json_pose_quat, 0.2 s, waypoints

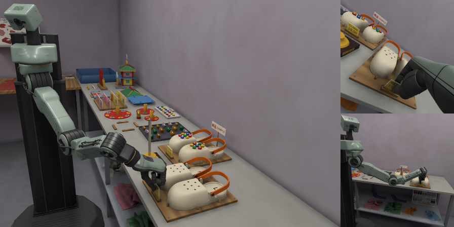R 707 415 63, 1 16 -99, 9 98 17, 0, tips 20 47 148, 22 64 151, 8 54 76, -13 51 68. Base. Camera 1526 113 667, -87 37 -33, 38 92 4
{"arm": {"position": [0.707, 0.415, 0.063], "rotation": [0.003, 0.047, 0.995, 0.083], "gripper": 0.000, "thumb": [0.020, 0.047, 0.148], "index": [0.022, 0.064, 0.151], "middle": [0.008, 0.054, 0.076], "ring": [-0.013, 0.051, 0.068]}, "base": [0.000, 0.000, 0.000]}

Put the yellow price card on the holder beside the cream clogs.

{"arm": {"position": [0.707, 0.414, 0.055], "thumb": [0.021, 0.055, 0.146], "index": [0.023, 0.056, 0.148]}}
